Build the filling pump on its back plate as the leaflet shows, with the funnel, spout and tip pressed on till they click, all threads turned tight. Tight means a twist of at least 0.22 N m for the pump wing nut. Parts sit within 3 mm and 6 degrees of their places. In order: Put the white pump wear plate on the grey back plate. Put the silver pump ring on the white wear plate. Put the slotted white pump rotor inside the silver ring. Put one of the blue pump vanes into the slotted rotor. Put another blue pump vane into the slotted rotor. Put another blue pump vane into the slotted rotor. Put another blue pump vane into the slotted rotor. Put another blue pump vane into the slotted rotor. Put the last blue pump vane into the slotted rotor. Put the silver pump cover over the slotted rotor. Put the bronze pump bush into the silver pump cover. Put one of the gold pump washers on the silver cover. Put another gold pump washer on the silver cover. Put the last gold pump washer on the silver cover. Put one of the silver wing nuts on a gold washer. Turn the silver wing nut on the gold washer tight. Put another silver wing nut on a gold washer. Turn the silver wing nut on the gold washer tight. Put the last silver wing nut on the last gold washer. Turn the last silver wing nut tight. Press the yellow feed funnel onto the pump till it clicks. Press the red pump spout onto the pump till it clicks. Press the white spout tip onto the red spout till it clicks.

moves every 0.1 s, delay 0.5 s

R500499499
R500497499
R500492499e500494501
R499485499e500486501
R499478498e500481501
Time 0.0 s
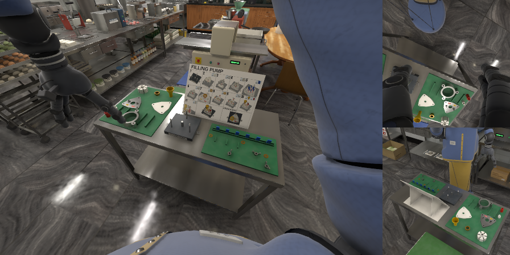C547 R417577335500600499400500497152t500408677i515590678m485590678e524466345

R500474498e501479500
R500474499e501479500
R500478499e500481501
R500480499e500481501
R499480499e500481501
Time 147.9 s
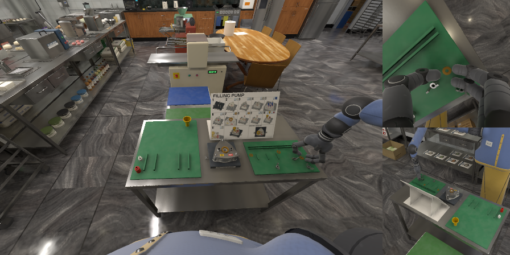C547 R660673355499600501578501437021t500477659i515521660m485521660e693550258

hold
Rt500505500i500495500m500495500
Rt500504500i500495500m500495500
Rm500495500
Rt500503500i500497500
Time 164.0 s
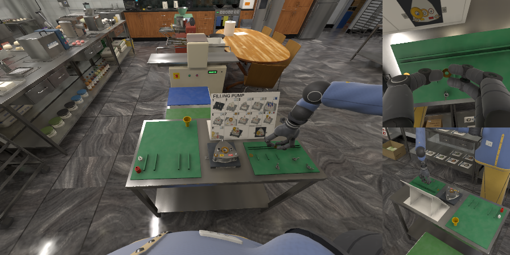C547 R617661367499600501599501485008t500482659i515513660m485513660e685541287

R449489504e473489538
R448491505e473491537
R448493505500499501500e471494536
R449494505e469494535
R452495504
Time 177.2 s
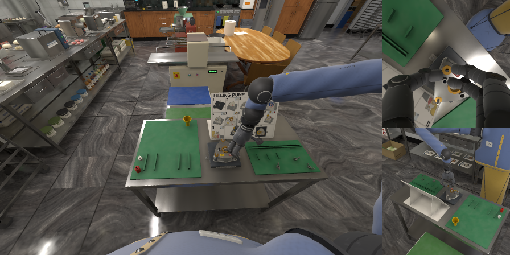C547 R559653353499600498426498433010t500483658i515518661m485514659e658531331

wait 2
R498501499
R498503499
R499503499
R499502499
R499501498
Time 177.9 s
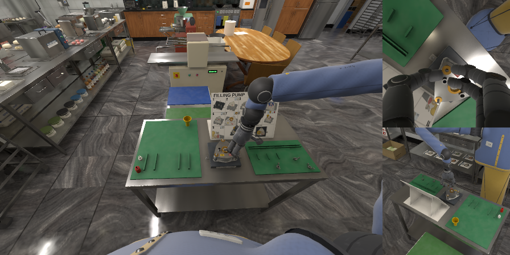C547 R559653353499600498426498433011t500483659i515518660m485514659e658531331

R499501498
R499500499
hold
hold
hold
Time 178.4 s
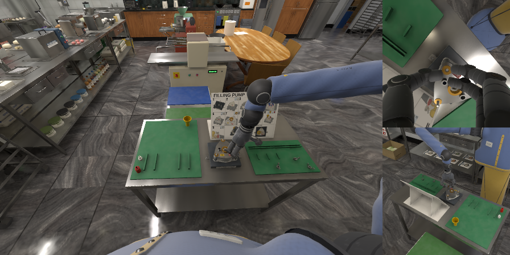C547 R559654353499600498426498433011t500483659i515518660m485514659e658532331

hold
R498502499t500507496i500492496m500496498
R498506499t500514492i500486493m500490495
R499507499t500520487i500481489m500486492
R498505499t500515491i500485493m500492496
R498503499t500504497i500494497m500503502
Rt500497500i500499499m500510505
hold
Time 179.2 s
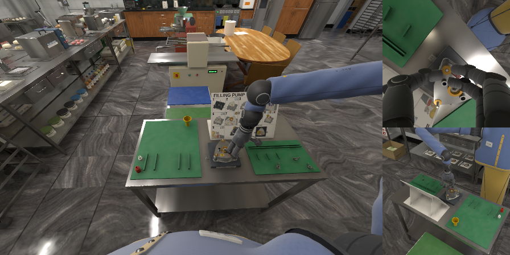C547 R559655353499600498426498433010t500483659i515518660m485513659e658533332

R498499499i500500499m500506502
Rm500505502
Ri500498500m500504502
R499499497i500498500m500504502
R498499495
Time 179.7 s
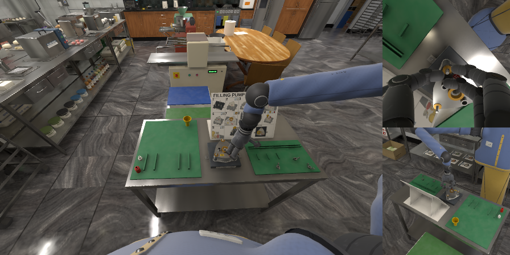C547 R559658353499600498426498433006t500484658i515519661m485506656e657535332

hold
R498500498t500501500
R500500502
R501500505500500501500t500502500
hold
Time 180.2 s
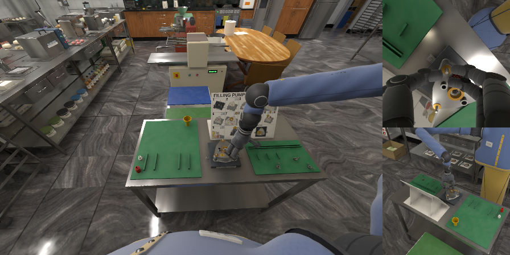C547 R559658352499600498426498433012t500482658i515517660m485515659e657535332

Rt500496500i500503500m500505500
R499499499t500493501i500506500m500508501
R498499498t500493501i500507500
R498499497t500494500m500504500
R498499498t500495500i500501500
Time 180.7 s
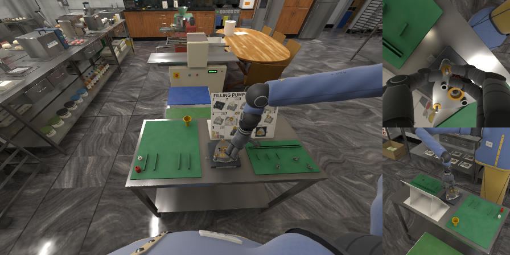C547 R559658353499600498426498433013t500482658i515518660m485516660e658535332

R498495498i500499500e501496498
R499489499t500499501
R499485499t500501500
R499484498t500502500
R499487499
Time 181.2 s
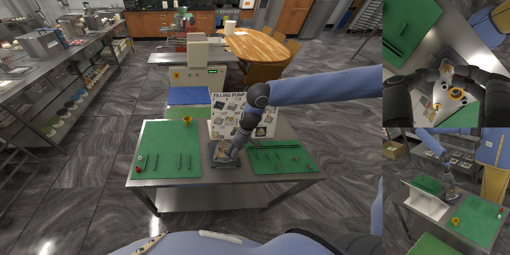C547 R559658353498600498426498433025t500476658i515525660m485523660e658536331

R499491499
R499495499
hold
hold
Rt500500501m500500501
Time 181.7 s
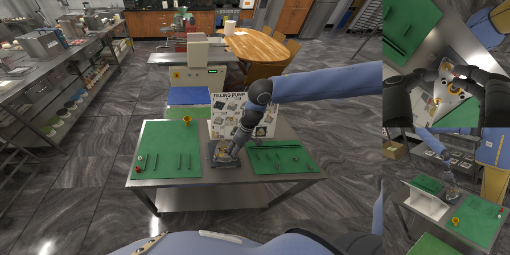C547 R559653352498600499426498433027t500474658i515524660m485524660e658532330

Rt500493508i500507507m500508507
Rt500473518i500528518m500528518
Rt500455519i500551519m500551518
Rt500446509i500556509m500555509
Rt500460500
Rt500478497i500518497m500518497
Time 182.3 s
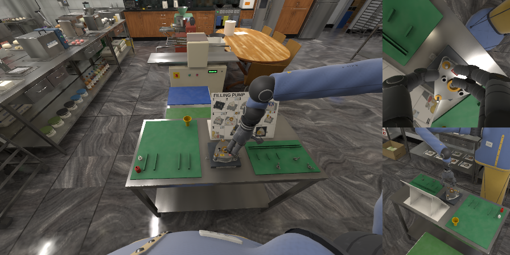C547 R559651353498600498426498433027t500474659i515524660m485524661e659531330

hold
hold
R499492499t500504500i500496500m500496500
R500485499t500512500i500488500m500488500e503490494
R504477498t500511500i500488500m500488500e504476489
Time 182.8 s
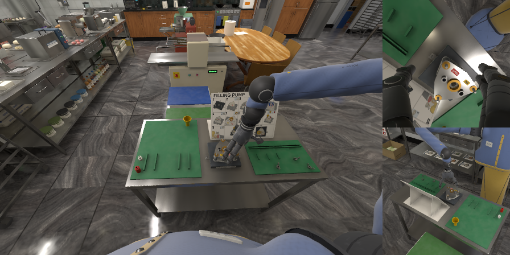C547 R559651353498600498426498433152t500413678i515587679m485587679e659531330

R511472496500499500500t500510499i500489499m500489499e510471480
R522471493500497499500t500507500i500489500m500489500
R534474492500495499500t500506500i500489500m500488500
R543482491500493500500t500506500i500488500m500488500
R548491489500492500500t500507500i500489500m500488500e537513447
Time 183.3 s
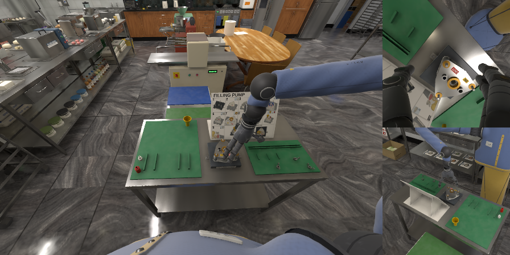C547 R559647352498600498426498433142t500417677i515581679m485581678e659529329

R549500489500492499500t500507499i500488500m500488500e533517449
R548507489500492498500t500508499i500488500m500488500e531522450
R547514489500493498500t500509500i500488500m500488500e528527451
R546519489500493499500t500509500i500488500m500488500e524528451
R542524490501493499500t500510500i500488500m500488500
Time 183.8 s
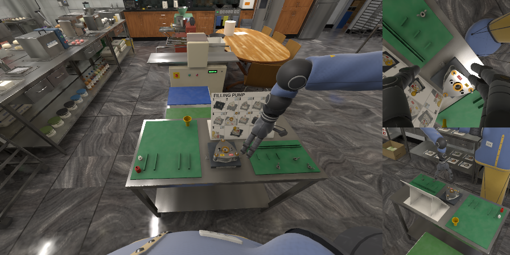C547 R577635349498600499432498427113t500428677i515564678m485563678e671522311

R536528491501494498500t500510500i500488500m500488500
R528530493500496498500t500510500i500488500m500489500
R520529495500498499500t500512500i500495500m500495500
R512525497501499499500t500512500i500495500m500496500
R506521497t500512500
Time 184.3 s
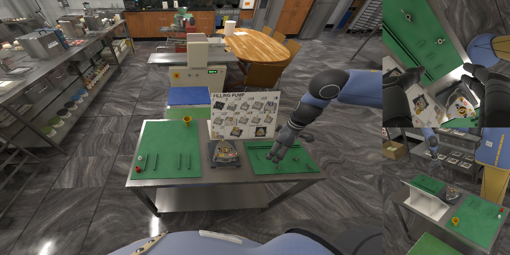C547 R603642344498600499443498418082t500441677i515546678m485545678e686534283

R502514498t500503499i500496499m500497499
R500509499t500512497i500488497m500488497
Rt500502500i500498500m500499500
R499500499t500513497i500492498m500492498
Rt500499502i500506502m500506502
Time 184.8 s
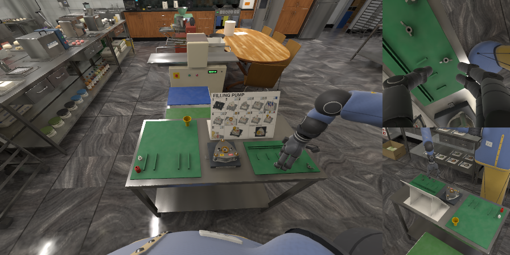C547 R615658341500600499448499415053t500459677i515534678m485534678e691544271

Ri500505501m500505501
Rt500495502
hold
hold
Ri500501500
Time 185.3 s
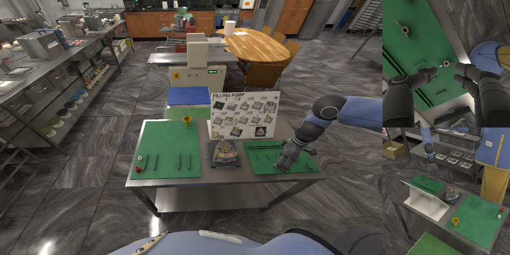C547 R616662341500600500448500415032t500471675i515525677m485526676e691545272

R499499499
R500503499
R500508499500499500500
R500511500
R499510500
R499508499
R499505498
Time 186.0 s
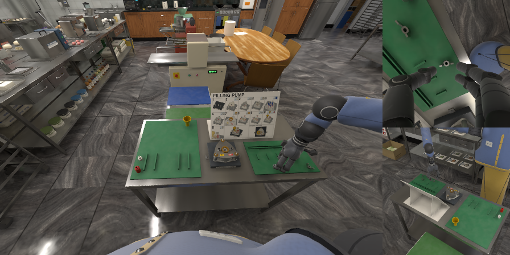C547 R616662341500600500448500415043t500466677i515532678m485532678e691545272

R499502498
R499499499
hold
Rt500505500i500496500m500496500
Ri500495500m500491500
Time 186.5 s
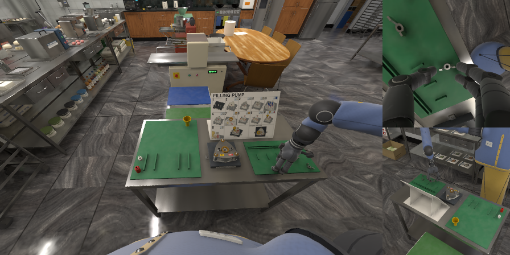C547 R616668341500600500449500414043t500466677i515532678m485532678e690546273

Rt500505500i500495500m500496500
Rt500505500i500495500m500496500
Rt500502500i500499500m500499500
Rt500506498i500495499m500496499
Rt500510496i500492497m500493498
Rt500511496i500490497m500493498
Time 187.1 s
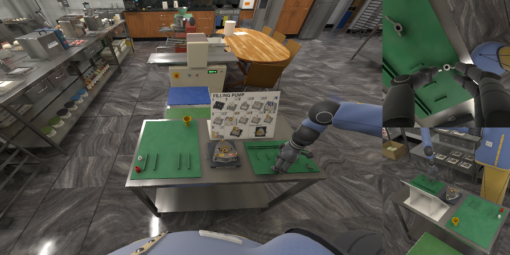C547 R616669341500600500449500414035t500470677i515529678m485527678e690546273

Rt500511497i500488497m500494499
R499495499t500509497
R499491499i500486496
R499488499t500509498i500485496m500498500
R498487499
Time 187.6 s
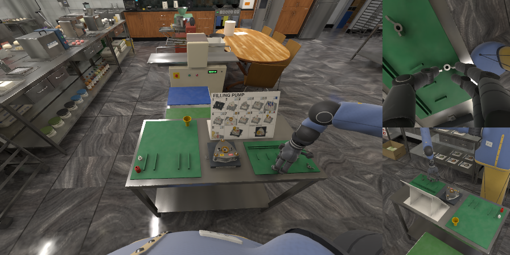C547 R616669341500600500449500414028t500474676i515529678m485521677e690546273

R498489499
R499492499
R499495499
R499497499
hold
